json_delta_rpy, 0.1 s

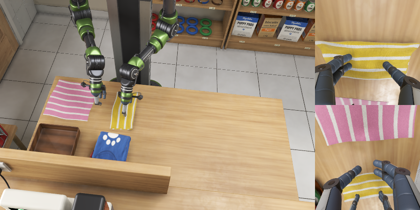R 411 -88 65, -2 7 -100, -100 6 2, 27, tips 0 -22 145, 12 21 147, -12 21 147. L 426 54 38, -3 -4 -100, 100 -7 -3, 71, tips 0 45 145, 12 -44 147, -12 -44 146. Base. Camera 1273 261 1356, -56 -3 -83, -10 99 4

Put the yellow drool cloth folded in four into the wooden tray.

{"right": {"position": {"x": 1.4, "y": 8.3, "z": -2.9}, "rotation": {"roll": 0.3, "pitch": 0.2, "yaw": 0.4}}, "left": {"position": {"x": 0.2, "y": 2.8, "z": 0.0}, "rotation": {"roll": -0.4, "pitch": 0.1, "yaw": 0.4}, "grip": 0.48, "thumb": {"thumb_x": 0.0, "thumb_y": -2.5, "thumb_z": -0.1}, "middle": {"middle_x": 0.0, "middle_y": 2.2, "middle_z": 0.0}}}
